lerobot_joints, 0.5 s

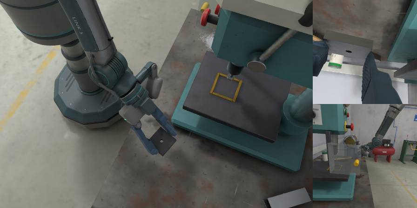R joints 35 55 101 -35 -29 24, 668 -358 956, 75 -18 -63, 30 95 8, 59. Torso joints 310. Camera 744 -581 1672, -19 37 -91, 92 40 -2
{"j1.pos": 34.7, "j2.pos": 54.5, "j3.pos": 101.0, "j4.pos": -34.6, "j5.pos": -29.2, "j6.pos": 23.6, "grip.pos": 65, "t1.pos": 310.1}

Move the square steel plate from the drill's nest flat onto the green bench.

{"j1.pos": 37.9, "j2.pos": 67.8, "j3.pos": 91.0, "j4.pos": -24.8, "j5.pos": -31.4, "j6.pos": 16.7, "grip.pos": 54, "t1.pos": 310.1}
